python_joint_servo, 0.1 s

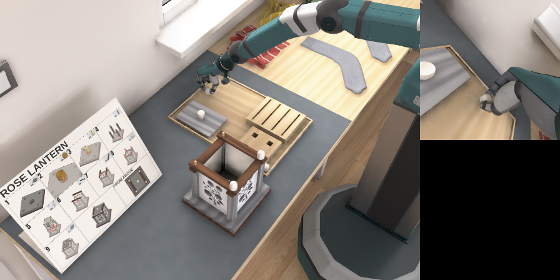R joints 80 88 49 6 0, 200 -711 35, 0 0 -100, 17 -98 0, 7, tips 15 31 124, 16 61 126, 7 44 65. Torso joints 780. Base. Camera 1123 52 1197, -49 -40 -77, -63 78 -1
arm.servo_j([1.396, 1.533, 0.854, 0.107, -0.001])
arm.gripper.move(0.007)
arm.move_thumb(0.015, 0.031, 0.124)
arm.move_index(0.016, 0.061, 0.126)
arm.move_middle(0.007, 0.044, 0.065)
torso.move(0.780)
base.move(0.000, 0.000, 0.000)

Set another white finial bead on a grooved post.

arm.servo_j([1.353, 1.389, 1.083, 0.023, 0.002])
arm.gripper.move(0.000)
arm.move_thumb(0.017, 0.043, 0.121)
arm.move_index(0.017, 0.049, 0.121)
arm.move_middle(0.007, 0.044, 0.064)
